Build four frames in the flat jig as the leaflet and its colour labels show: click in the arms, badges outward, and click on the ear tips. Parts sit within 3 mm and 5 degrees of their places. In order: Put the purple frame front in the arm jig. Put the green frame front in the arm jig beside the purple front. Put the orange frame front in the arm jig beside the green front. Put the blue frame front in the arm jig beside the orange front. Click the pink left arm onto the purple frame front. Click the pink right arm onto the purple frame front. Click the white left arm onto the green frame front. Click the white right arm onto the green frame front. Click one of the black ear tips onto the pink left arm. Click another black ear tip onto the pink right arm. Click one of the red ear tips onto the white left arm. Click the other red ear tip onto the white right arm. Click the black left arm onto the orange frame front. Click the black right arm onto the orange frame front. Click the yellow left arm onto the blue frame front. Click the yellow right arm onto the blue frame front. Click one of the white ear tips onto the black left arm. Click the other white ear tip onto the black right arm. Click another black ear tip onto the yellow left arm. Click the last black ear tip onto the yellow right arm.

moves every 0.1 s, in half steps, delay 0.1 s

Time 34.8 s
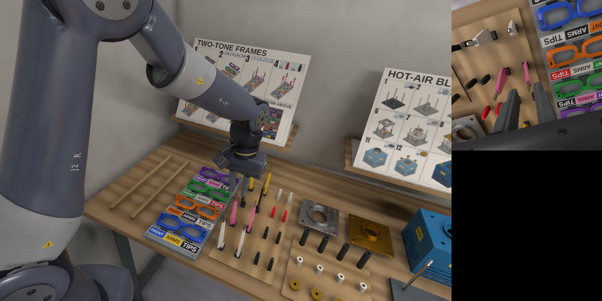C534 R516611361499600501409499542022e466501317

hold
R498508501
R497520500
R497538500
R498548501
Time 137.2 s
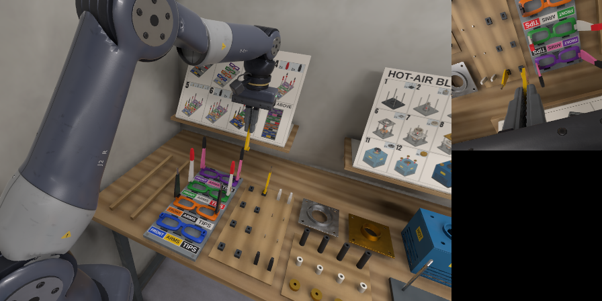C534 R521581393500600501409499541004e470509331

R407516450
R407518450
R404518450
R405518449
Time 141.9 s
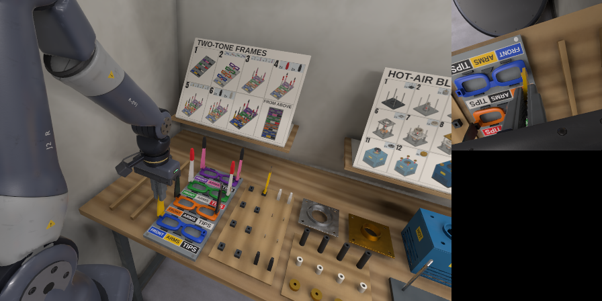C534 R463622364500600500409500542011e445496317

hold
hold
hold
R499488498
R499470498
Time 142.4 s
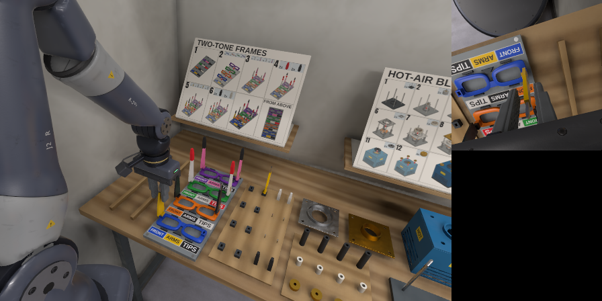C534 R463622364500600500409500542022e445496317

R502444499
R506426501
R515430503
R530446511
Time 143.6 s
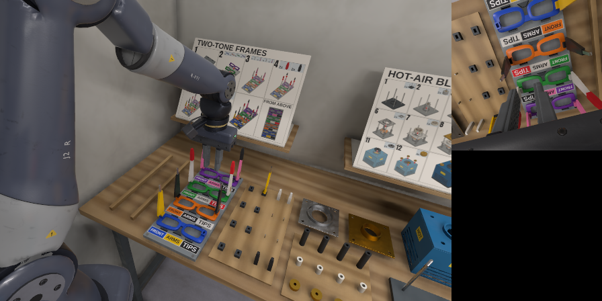C534 R501603378499600500409499542022e456499320

R602500538
R602500538
R602498538
R599500537
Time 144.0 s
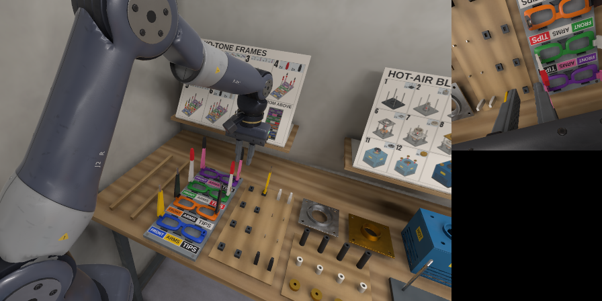C534 R523603386499600500409499541022e470508329

R592504535
R582508530
R559524521
R533538512
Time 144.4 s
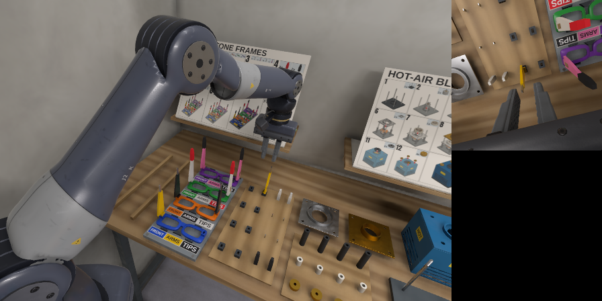C534 R543604393499600500409499541022e483521337

R512534505
R501520502
R497510500
hold
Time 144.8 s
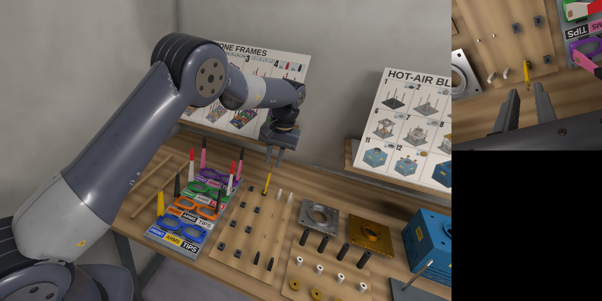C534 R546611395499600501409499541022e487527340

hold
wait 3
R497498497
hold
hold
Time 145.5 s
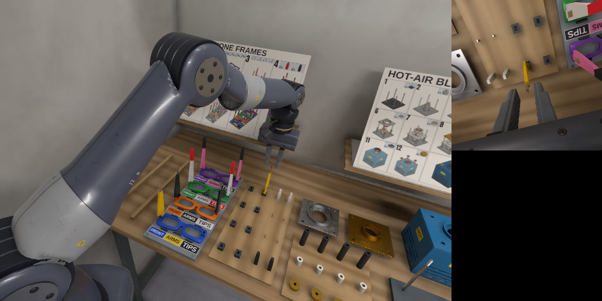C534 R545611394499600501409499541022e487527340

hold
R499506498
R499518498500502500500
R499536498
R498548501
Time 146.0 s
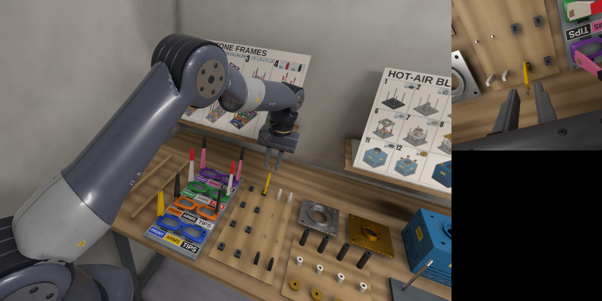C534 R546614394499600501409499542022e487527340

R497544500
R499534498
R499522498
R499516498
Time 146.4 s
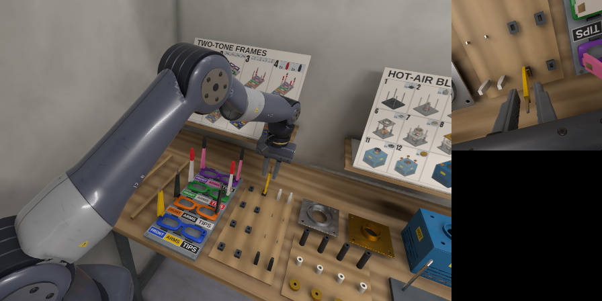C534 R546623395499600500409499542022e489531342

hold
hold
R499498498502500499478
hold
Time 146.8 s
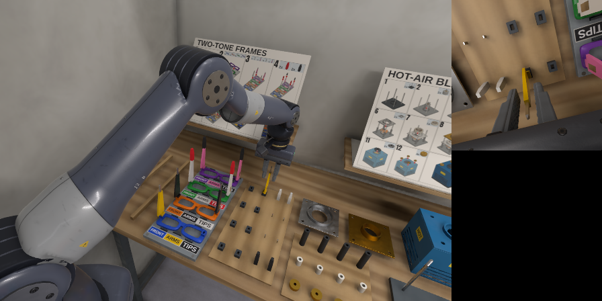C534 R546625395500600501409499542022e490532342

R499498498500500500500
hold
hold
hold
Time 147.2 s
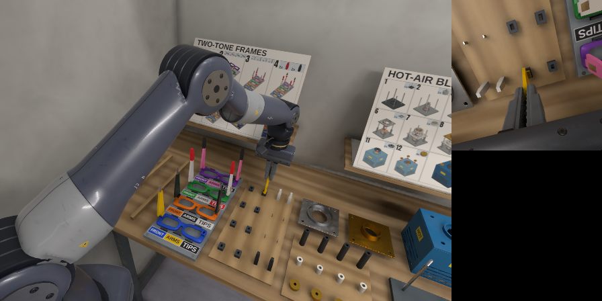C534 R546625395500600501409499542005e490531342

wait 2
R499486498
R497470497
R491446492
R480430483
R462426464
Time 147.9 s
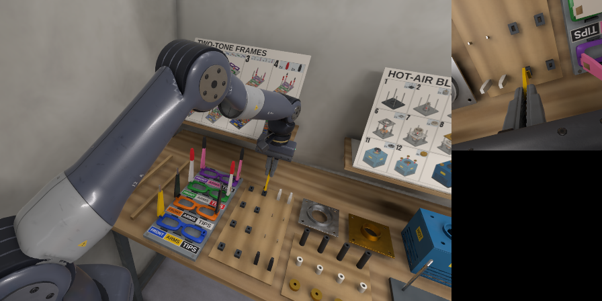C534 R545620394500600501409499542005e488528340

R445434450
R433444439
R428454432
R427458431
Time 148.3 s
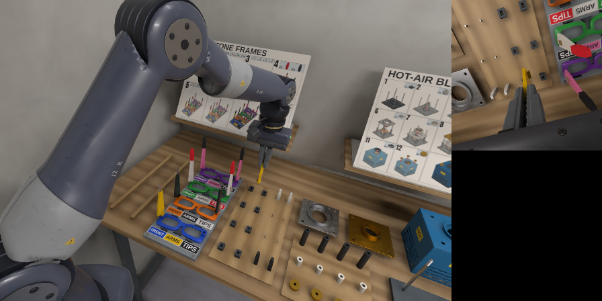C534 R534604384500600501409500542005e477513331

R428458432
R426458434498498501500
R426456434
R428458432
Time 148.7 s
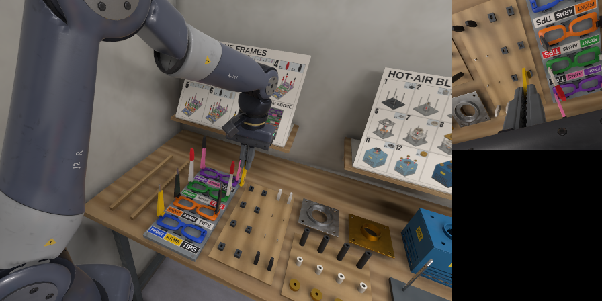C534 R518596369500600501409500542005e463500317

R429464434
R433480439
R442502447
R457536461
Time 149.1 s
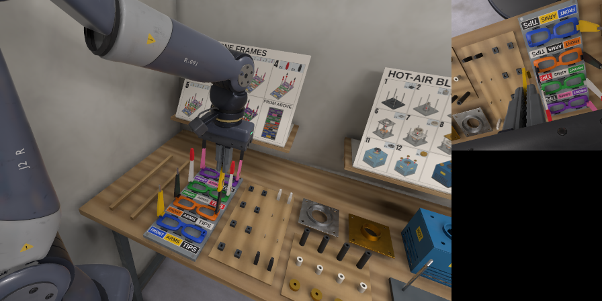C534 R504589357500600501409500541005e448493303

R471566475
R485588489
R495598497
R500588500
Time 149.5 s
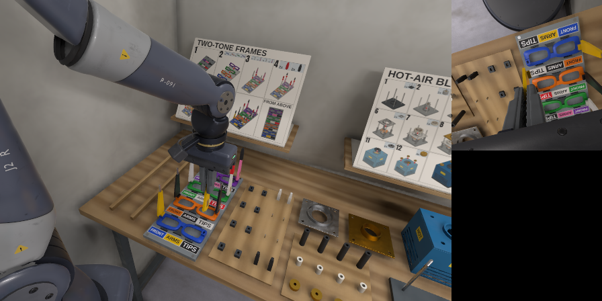C534 R495602349500600500409499542005e447493302

R500568500
R499544498
R500524500
hold
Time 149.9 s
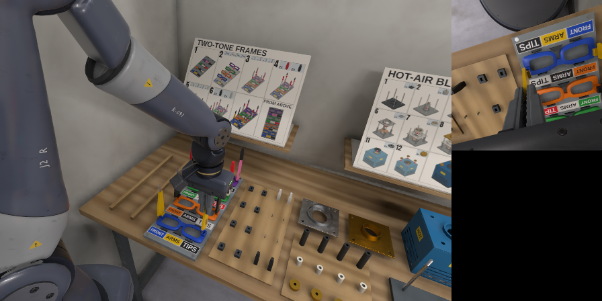C534 R495616349499600500409499542005e455496310

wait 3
R500500500
hold
R501500502
hold
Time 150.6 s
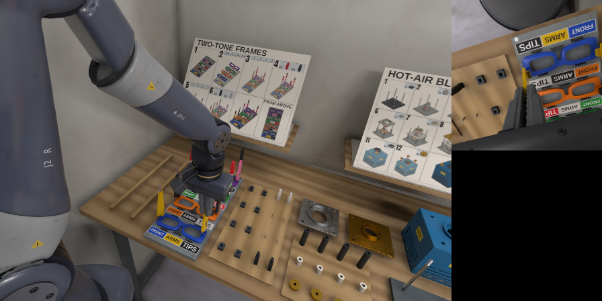C534 R495618349500600501409500542005e456496311

R500500500
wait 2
R499506498
R499514498
R500518500
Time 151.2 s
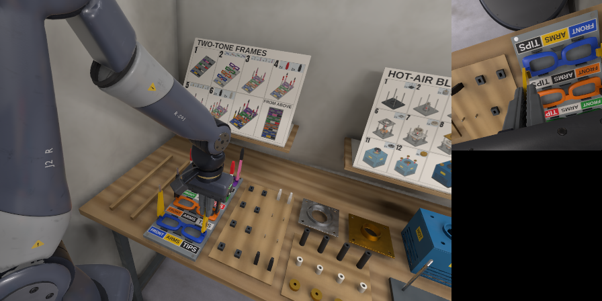C534 R495619349500600500409500542005e456497311

R500520500
R500522500
R500526500
R500526500
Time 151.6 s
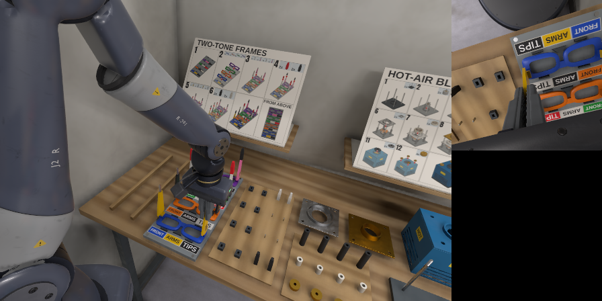C534 R495622349500600501409499542005e458498313

hold
R500518500
R500510500
R500502500
R500496500
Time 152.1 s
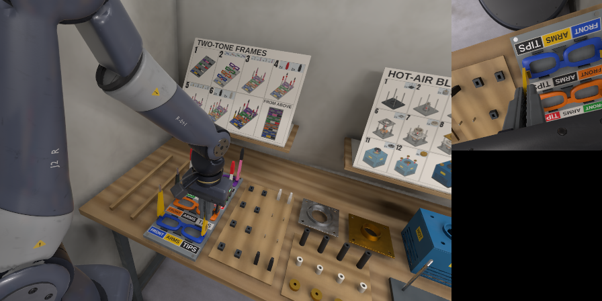C534 R496622349500600501409499542005e458498313

R500494500
hold
hold
hold
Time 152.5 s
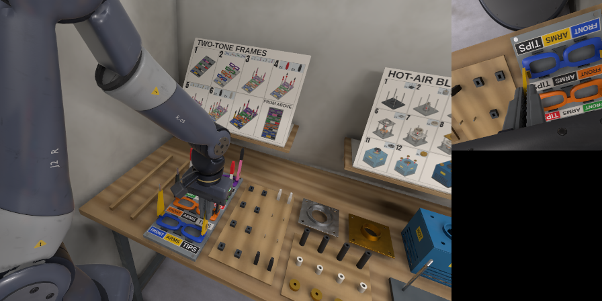C534 R496621349500600500409500542005e458497312

R499502498
R499504498502500499518
hold
hold
hold
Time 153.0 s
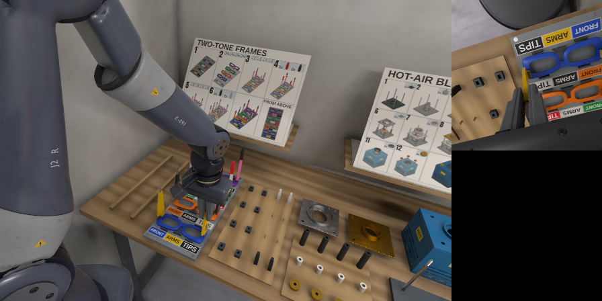C534 R495622349500600501409500542013e458497312

hold
hold
R499488498
R499470498
R500444500
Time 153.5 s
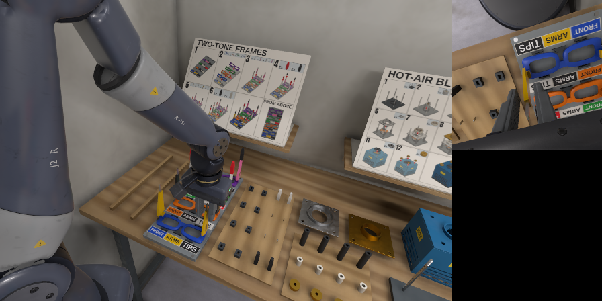C534 R495621349500600501409500542023e457497312

R501428502
R511434507
R523454515
R546482530
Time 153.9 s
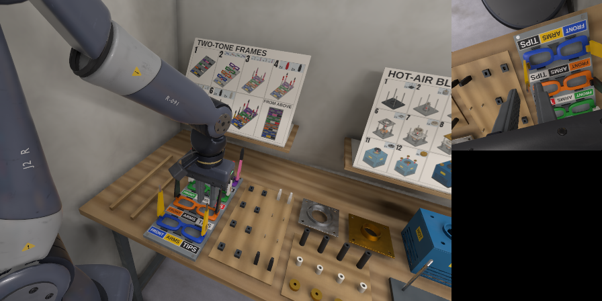C534 R496608349500600501409500542023e450494305

R566506544
R580522553
R586526556
R588528559500500500500
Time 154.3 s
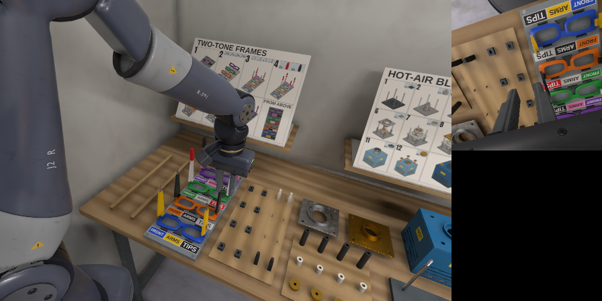C534 R509607358500600501409500542023e460498313

R586528559
R586526559
R587526558
R587526558
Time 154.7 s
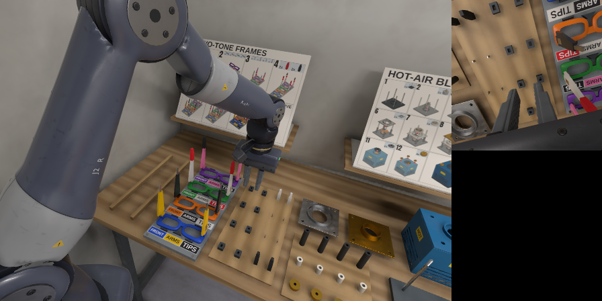C534 R529613371499600501409499542023e475509325

R587526558
R582528554
R572532549
R552542535
